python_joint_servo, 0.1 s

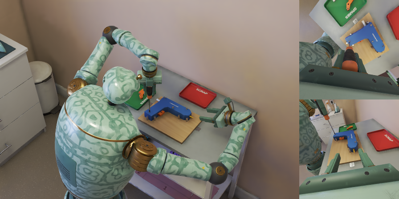R joints 84 45 -53 80 -80 105 -105, 568 -163 119, -25 88 -41, 96 27 -1, 56. L joints 138 25 -85 115 -97 115 -72, 401 58 197, 0 0 -100, 80 -60 -1, 29. Torso joints 150. Base. Camera -445 -1040 1514, 43 56 -70, 79 -61 0
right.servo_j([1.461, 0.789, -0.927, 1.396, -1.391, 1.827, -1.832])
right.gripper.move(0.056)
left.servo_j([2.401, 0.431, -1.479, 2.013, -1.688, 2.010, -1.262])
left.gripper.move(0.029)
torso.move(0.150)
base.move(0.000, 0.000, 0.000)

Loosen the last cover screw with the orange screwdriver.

right.servo_j([1.464, 0.789, -0.926, 1.398, -1.391, 1.827, -1.829])
left.servo_j([2.361, 0.424, -1.446, 2.014, -1.740, 2.055, -0.735])
left.gripper.move(0.000)
torso.move(0.149)
